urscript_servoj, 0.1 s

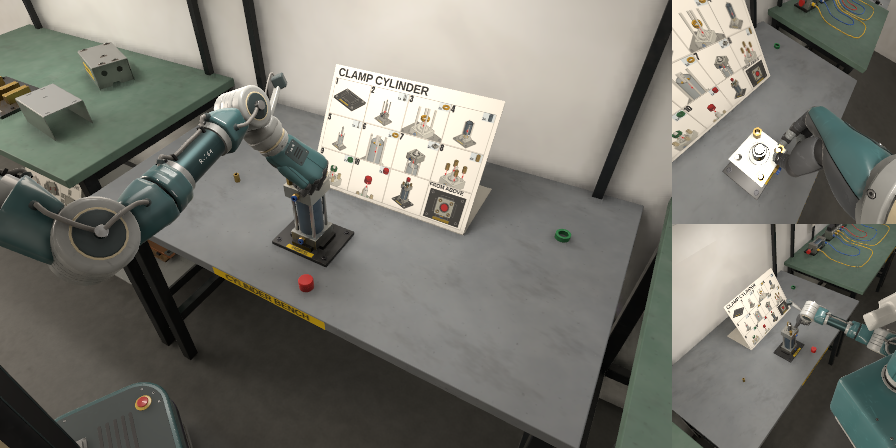R joints 42 22 -47 78 18 -77 93, 655 -98 189, 10 36 -93, 67 -71 -20, 2, tips 16 34 124, 16 56 125, 6 46 63, -10 43 56, -22 42 51. Torso joints 899. Base. Camera 382 -809 771, 31 67 -67, 88 -46 -6
servoj([0.7326, 0.3830, -0.8270, 1.3654, 0.3219, -1.3519, 1.6191])
rq_move(251)
set_thumb([0.016, 0.034, 0.124])
set_index([0.016, 0.056, 0.125])
set_middle([0.006, 0.046, 0.063])
set_ring([-0.010, 0.043, 0.056])
set_little([-0.022, 0.042, 0.051])
set_torso([0.899])
set_base([0.000, 0.000, 0.0000])

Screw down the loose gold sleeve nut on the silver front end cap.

servoj([0.7315, 0.3399, -0.8127, 1.3488, 0.2608, -1.4313, 1.7427])
rq_move(255)
set_thumb([0.025, 0.068, 0.107])
set_index([0.023, 0.026, 0.108])
set_middle([0.006, 0.045, 0.063])
set_little([-0.021, 0.042, 0.051])
set_base([0.000, 0.000, -0.0001])
